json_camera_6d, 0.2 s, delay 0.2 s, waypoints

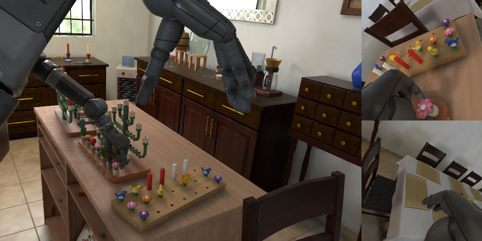R 13 -29 391, -9 94 33, 98 2 19, 96, tips 15 -12 123, 21 106 124, 4 106 125, -13 107 122, -28 104 102. L -240 163 1174, -8 94 34, -91 -21 37, 20, tips 15 -22 124, 15 -69 125, 7 -45 62, -10 -43 56, -22 -41 51. Base. Camera 637, 8 -94 -34
{"right": {"position": [0.013, -0.029, 0.391], "rotation": [-0.174, -0.343, 0.923, 0.981, 0.022, 0.193], "gripper": 0.096, "thumb": [0.015, -0.012, 0.123], "index": [0.021, 0.106, 0.124], "middle": [0.004, 0.106, 0.125], "ring": [-0.013, 0.107, 0.122], "little": [-0.028, 0.104, 0.102]}, "left": {"position": [-0.240, 0.163, 1.174], "rotation": [-0.417, 0.274, -0.867, -0.905, -0.211, 0.369], "gripper": 0.020, "thumb": [0.015, -0.022, 0.124], "index": [0.015, -0.069, 0.125], "middle": [0.007, -0.045, 0.062], "ring": [-0.010, -0.043, 0.056], "little": [-0.022, -0.041, 0.051]}, "base": [0.000, 0.000, 0.000]}

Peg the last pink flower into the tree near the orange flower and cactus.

{"right": {"position": [0.013, -0.029, 0.391], "rotation": [-0.173, -0.346, 0.922, 0.981, 0.020, 0.191], "gripper": 0.096, "thumb": [0.015, -0.012, 0.123], "index": [0.021, 0.106, 0.124], "middle": [0.004, 0.106, 0.125], "ring": [-0.013, 0.107, 0.122], "little": [-0.028, 0.104, 0.102]}, "left": {"position": [-0.234, 0.132, 1.156], "rotation": [-0.417, 0.275, -0.867, -0.905, -0.211, 0.369], "gripper": 0.025, "thumb": [0.015, -0.019, 0.124], "index": [0.015, -0.075, 0.125], "middle": [0.007, -0.044, 0.068], "ring": [-0.010, -0.041, 0.062], "little": [-0.021, -0.040, 0.056]}, "base": [0.000, 0.000, 0.000]}
